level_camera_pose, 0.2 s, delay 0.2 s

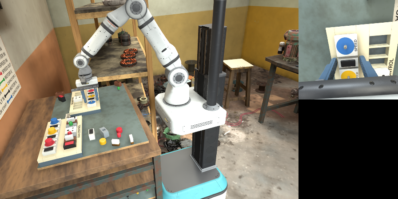R -362 504 988, 1 100 0, -96 1 -28, 55. Base. Camera 566, -3 47 88, 100 7 0
R409626497501600500404501472055 B500500500

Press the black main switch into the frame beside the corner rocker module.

R407619499501600500403501478060
